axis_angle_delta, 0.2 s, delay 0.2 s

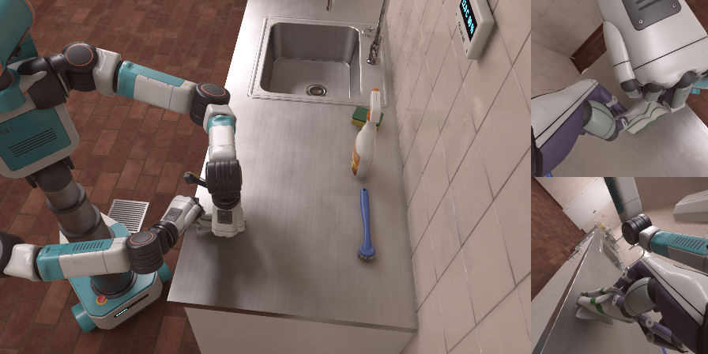R 460 234 109, -12 51 -85, -53 69 49, 0, tips 16 43 119, 24 57 122, 6 56 122, -8 28 65, -17 30 56. L 521 293 109, -44 43 -79, -56 56 62, 0, tips 16 -42 120, 24 -57 122, 6 -57 122, -8 -28 65, -17 -31 56. Camera 1074 -15 1052, -49 39 -78, 62 78 0

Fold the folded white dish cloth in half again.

right position: 3.7 -3.6 -4.8; rotation: 0.93 0.37 -0.01 4.1; thumb: 0.1 0.8 -0.3; index: -0.1 -0.5 -0.2; middle: 0.0 -0.4 -0.2; ring: 0.0 0.0 -0.1; little: 0.0 0.0 0.1
left position: 3.7 -3.7 -4.7; rotation: 0.73 0.68 -0.04 5.4; thumb: 0.0 -1.1 -0.4; index: -0.1 0.6 -0.2; middle: 0.0 0.5 -0.3; ring: 0.0 0.0 -0.1; little: 0.1 0.0 0.1
